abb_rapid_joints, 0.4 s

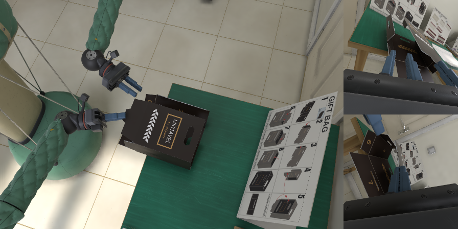R joints 49 48 -101 126 -58 -68 -155, 606 -71 890, 93 35 6, -1 -16 99, 1. L joints 47 46 -95 128 -39 -66 -68, 617 45 875, 93 -34 -17, -28 -92 29, 24. Torso joints 740. Base. Camera 946 -469 1969, -15 38 -91, 96 27 -4
T_ROB_R: MoveAbsJ [48.7,48.0,-100.9,126.1,-58.4,-68.5,-154.7], vmax, fine, tool0;
T_ROB_R: g_MoveTo 0.5;
T_ROB_L: MoveAbsJ [46.9,45.6,-94.6,127.5,-39.3,-65.8,-68.4], vmax, fine, tool0;
T_ROB_L: g_MoveTo 24.1;
Set_torso [740.3];
Set_base [0.0,0.0,0.0];

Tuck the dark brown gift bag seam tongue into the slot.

T_ROB_R: MoveAbsJ [48.7,47.9,-100.9,125.9,-58.5,-68.5,-154.6], vmax, fine, tool0;
T_ROB_R: g_MoveTo 0.0;
T_ROB_L: MoveAbsJ [41.0,44.1,-93.9,121.7,-56.8,-65.5,-55.2], vmax, fine, tool0;
Set_torso [741.7];
Set_base [-0.1,0.0,0.0];
